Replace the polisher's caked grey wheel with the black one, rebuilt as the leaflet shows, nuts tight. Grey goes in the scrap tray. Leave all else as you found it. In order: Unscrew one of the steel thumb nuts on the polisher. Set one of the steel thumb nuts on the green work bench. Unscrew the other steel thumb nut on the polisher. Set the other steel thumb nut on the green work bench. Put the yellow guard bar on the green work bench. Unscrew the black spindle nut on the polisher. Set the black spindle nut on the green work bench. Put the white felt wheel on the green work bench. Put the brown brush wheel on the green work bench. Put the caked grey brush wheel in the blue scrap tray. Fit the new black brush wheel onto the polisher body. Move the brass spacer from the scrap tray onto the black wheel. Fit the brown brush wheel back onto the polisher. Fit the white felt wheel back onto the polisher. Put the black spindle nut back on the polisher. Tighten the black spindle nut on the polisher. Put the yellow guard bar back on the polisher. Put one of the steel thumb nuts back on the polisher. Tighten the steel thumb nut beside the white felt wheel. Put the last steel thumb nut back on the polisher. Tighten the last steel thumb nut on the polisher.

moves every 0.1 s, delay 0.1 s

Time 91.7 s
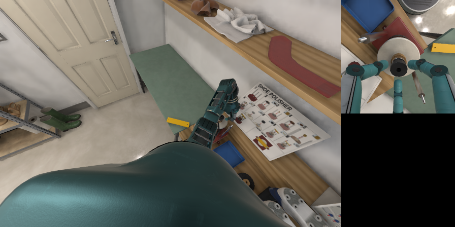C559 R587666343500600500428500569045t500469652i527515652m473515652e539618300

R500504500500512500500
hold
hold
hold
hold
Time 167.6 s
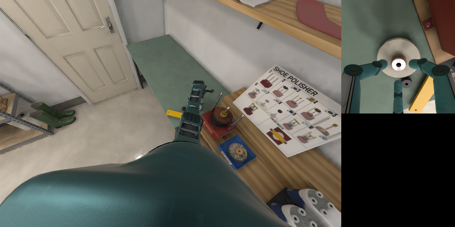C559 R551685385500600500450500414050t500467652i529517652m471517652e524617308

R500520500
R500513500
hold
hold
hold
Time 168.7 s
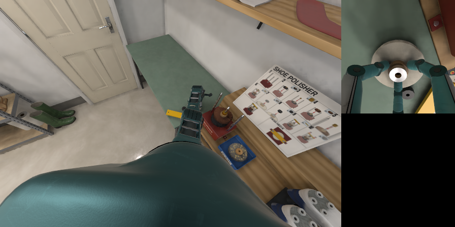C559 R551692385500600500450500414040t500472653i524514653m475514653e524615309

Rt500501500i497498499m504498499
Rt500507497i490494495m511494495
Rt500510496i486492494m515491493
hold
R500497500
R502485501500501500500i488493495
R505470502500502500500
R512457504500504500500t500510496i487492494
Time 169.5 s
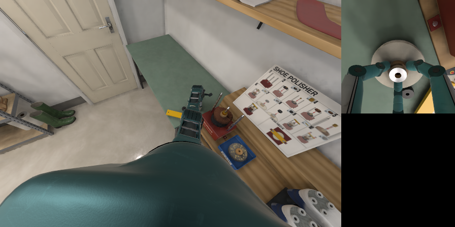C559 R552688385500600500449500414037t500473652i523513652m477514652e524616308

R518451504500505500500
R523449505500506500500t500512495i485491493m516490493
R524450505500506500500t500513495i483490492m518489492
R526451504499506500500t500514494i482490491m519489491
R526451503499506500500
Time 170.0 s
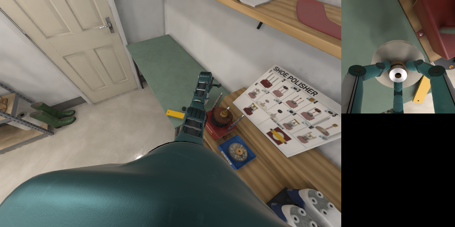C559 R562663388500600501441501419037t500474652i523513652m477513652e530609312

R526452501500506500500
R526452499500506500500
R526451497500506500500
R525450494500506500500
R523451490500506500500
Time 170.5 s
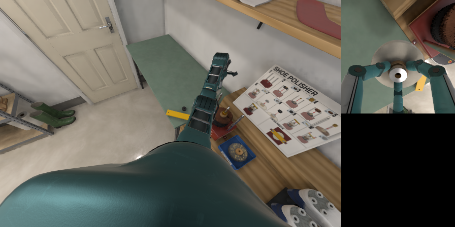C559 R575638387500600500433500426036t500474652i523513652m477513652e538596316

R521452485499507500500
R517454478499507500500
R513456471500507500500
R507463462500506500500
R504471455499506500500
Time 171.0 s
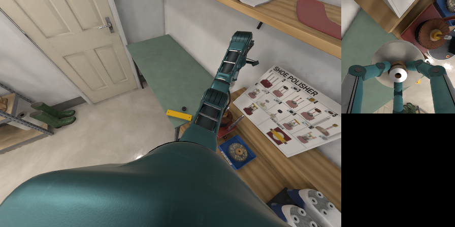C559 R585615377500600501424501435036t500474652i523513652m477513652e544592314

R501481450499507500500
R500491448499507500500
R501507448499507501500
R503520453499507501500
R504534464499507501500
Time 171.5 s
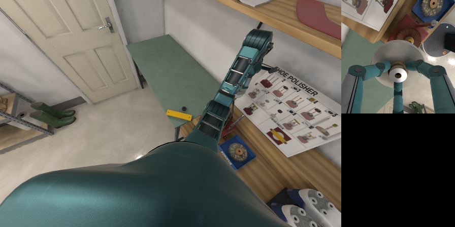C559 R586610351500600501417501445036t500474652i523513652m477513652e547605305

R504542477499507500500
R502539488499505500500
R500528496499503500500
R500514499499502500500
R500505500
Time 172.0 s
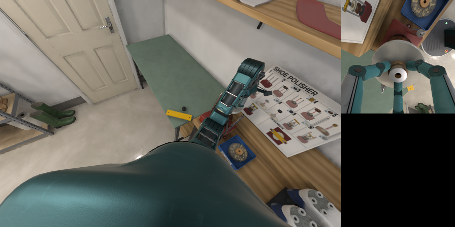C559 R587627342500600500412500453036t500474652i523513652m477513652e544617297

hold
hold
R500504500
R500508500
R499511499
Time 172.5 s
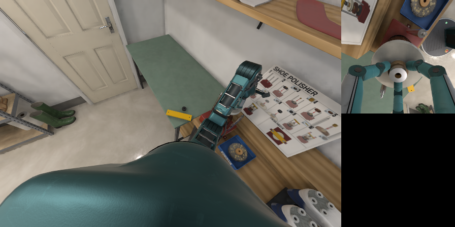C559 R587629343500600500412500453036t500474652i523513652m477513652e543618297

R500511499
R500512500
R500512500
R500513500
R500514500
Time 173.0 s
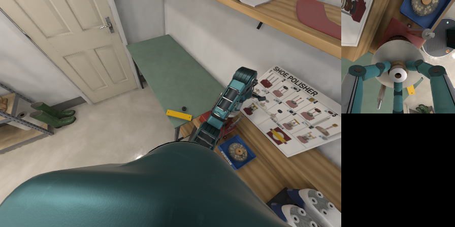C559 R587635342500600500412500453036t500474652i523513652m477513652e542621295

R500515500
R500514500
R500513500
R500509500
R500505500
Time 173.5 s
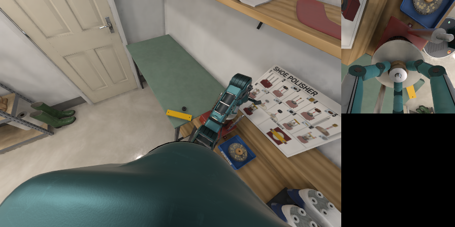C559 R587643342500600500412500453036t500474651i523513652m477513652e540624292

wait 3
Rt500507497i491495496m510494496
Rt500501500i499500500m501500500
R500498500t500499500i501500500m499500500
R500495500t500499500i501501500m499501500
R500484500t500498500i501501500m499501500
R499470500500499500500t500498500i502501500m498501500
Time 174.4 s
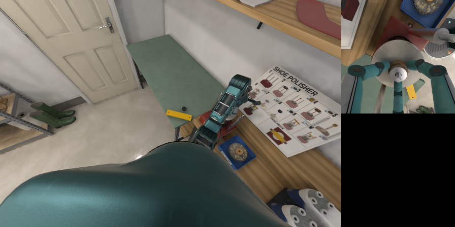C559 R587642342500600500412500453041t500472652i525514652m475515653e540624292

R496458501500494500500t500498500
R489453503500489500500t500498500i502501500m498501500
R476460508500487500500t500498500i502501500
R464473513500486501500
R457493519500486501500
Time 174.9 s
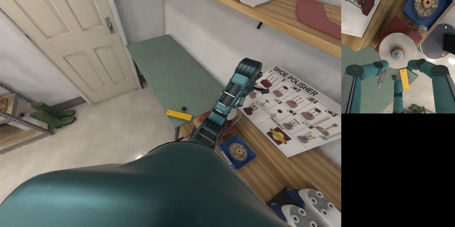C559 R580622345501600500420501440046t500469652i527516652m473516653e541615301

R456510523500487500500
R460524524499488500500
R464531524500488500500
R468536523500489501500
R470539523500490501500
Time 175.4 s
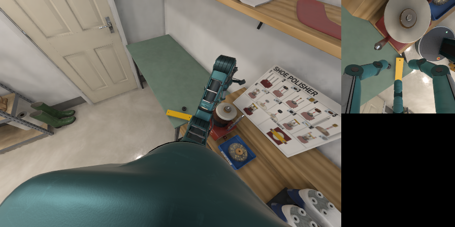C559 R560630356501600500436500424047t500468652i528516652m472516653e529622301

R472540523501491500500
R473541522501492500500
R474542521501493500500
R475543520501493500500
R476543519501494500500
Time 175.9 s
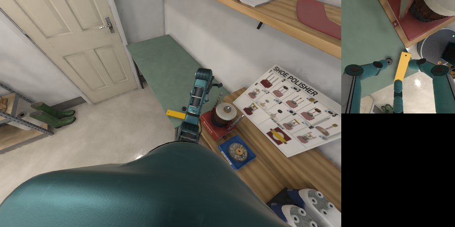C559 R545652368500600500448500415047t500468652i528516652m472516653e519628298

R476543519501495500500
R475544518500496500500
R475545516501496500500
R477544513501497500500
R480543510501498500500
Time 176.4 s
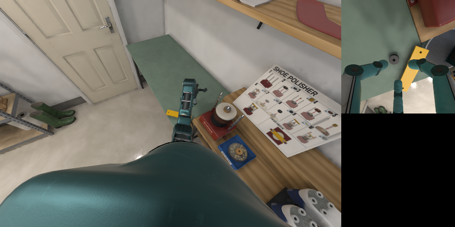C559 R532675377500600499456500410047t500468652i528516652m472516653e513629297

R487535507501499500500
R493525503
R498513501
hold
hold
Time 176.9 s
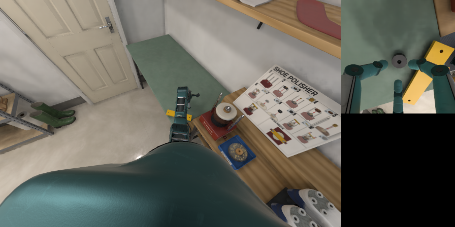C559 R527689379500600500457500410047t500468652i528516652m472516653e511629298

hold
R504502499
R508506498500501500500
R507513498
R503517499
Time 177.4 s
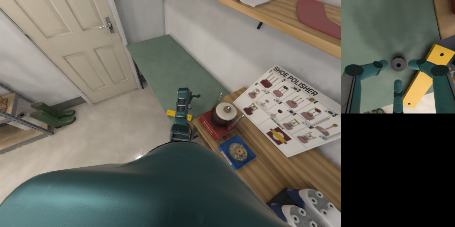C559 R529691379500600500456500410047t500468652i528516652m472516653e512629298

R500517500
R499513501
R499508500
R500503500
hold
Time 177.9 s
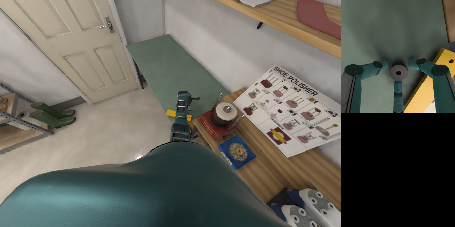C559 R529697379500600500456500410047t500468652i528516652m472516653e512628298

hold
Rt500502500i498499500m503498500
Rt500504500i496498500m505497500
hold
Rt500504501i496498500m505497500
Rt500504501i496498500m505497500
